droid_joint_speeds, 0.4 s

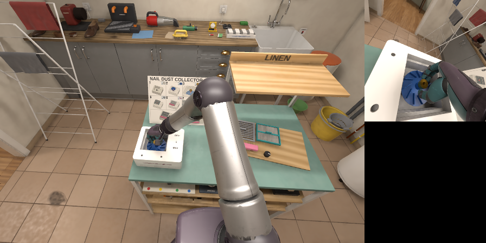R joints -18 59 12 90 -105 -15 65, 525 327 61, 0 0 -100, 41 91 0, 30, tips 15 24 125, 23 69 125, 6 68 125, -10 42 59, -22 41 53. Torso joints 804. Base. Camera 20 159 846, 64 3 -76, 4 -100 0

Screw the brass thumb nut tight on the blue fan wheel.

[-0.18, 0.19, -0.40, -0.54, -0.87, -1.13, -0.04, 0.69, 0.000, 0.003, 0.000, 0.000, 0.000, 0.000, 0.000, 0.003, 0.003, 0.000, -0.002, 0.013, 0.002, -0.007, 0.011, 0.000, 0.000, 0.000, 0.000]
